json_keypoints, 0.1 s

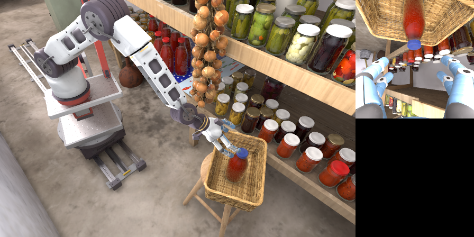R 918 510 268, 37 69 -62, -88 47 -1, 108, tips 19 -61 147, 18 62 147, -18 58 147, -18 -58 147. Base. Camera 1269 76 959, -59 32 -74, 47 88 0
{"arm": {"points": [873.5, 427.2, 343.4, 974.4, 479.4, 268.8, 861.9, 539.7, 268.1], "thumb": [18.6, -61.4, 146.8], "index": [18.4, 62.2, 146.7], "middle": [-18.4, 57.7, 146.9], "ring": [-18.4, -57.7, 146.7]}, "base": [0.0, 0.0, 0.000]}

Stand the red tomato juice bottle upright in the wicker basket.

{"arm": {"points": [868.8, 417.5, 368.9, 966.9, 470.1, 292.7, 857.9, 527.8, 292.0], "thumb": [18.6, -59.4, 146.8], "index": [18.4, 59.8, 146.8], "middle": [-18.4, 57.6, 146.8], "ring": [-18.4, -57.6, 146.5]}, "base": [-0.2, 0.0, 0.000]}
